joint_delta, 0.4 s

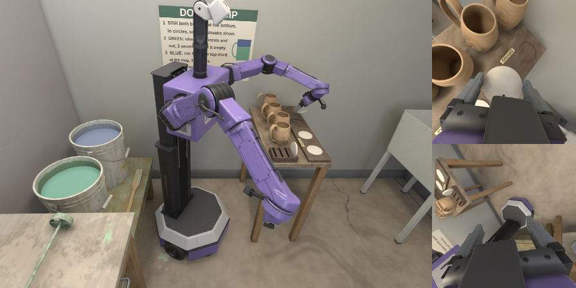R joints 133 18 -21 75 60 -97 -16, 522 -370 982, -11 56 -82, 8 -82 -57, 94. L joints 106 58 56 67 40 127 -68, 487 558 931, -40 38 -84, 50 85 15, 86. Torso joints 733. Base. Camera 543 -929 1629, -31 74 -60, 90 42 5

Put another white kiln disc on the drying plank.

R500501500500500499500500 L339371473275554419354490 B500500500
